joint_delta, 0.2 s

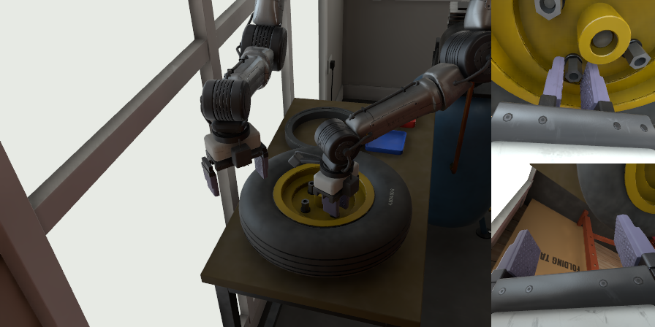R joints 21 4 -7 83 6 -103 -38, 523 -220 265, 0 0 -100, -70 71 0, 94. L joints 23 -2 -60 60 19 -75 117, 392 -49 113, 0 0 -100, -90 44 0, 24. Torso joints 658. Camera 1198 94 837, -74 -32 -59, -33 94 -10

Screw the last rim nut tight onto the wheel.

R500500500499500501500500 L462475579499432489767500
